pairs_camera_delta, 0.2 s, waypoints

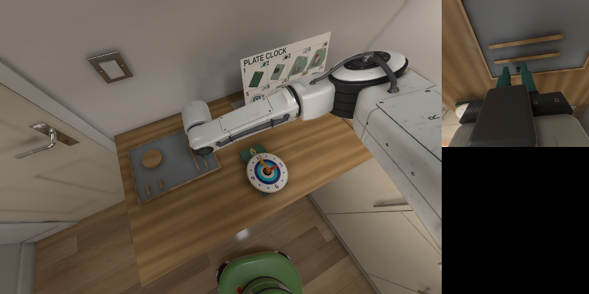R -64 22 595, 0 44 90, -47 -80 39, 26. Base. Head -10 64. Camera 597, 0 -44 -90

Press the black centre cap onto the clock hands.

position x=+8 y=-2 z=+12 | base forward=+0 left=+0 turn_left=+0.0
